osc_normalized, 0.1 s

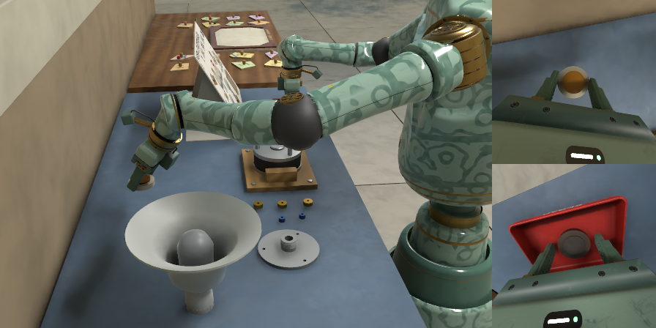R 537 -340 18, 0 0 -100, -35 94 0, 75. L 677 359 110, 53 -1 -85, -2 -100 0, 56. Base. Camera 86 1215 688, 32 -82 -47, -93 -36 -1

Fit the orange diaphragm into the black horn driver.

[0.000, 0.000, 0.049, 0.000, 0.000, 0.000, -0.37, -0.059, -0.087, 0.102, 0.002, -0.001, -0.062, 0.03, 0.000, 0.000, 0.000]
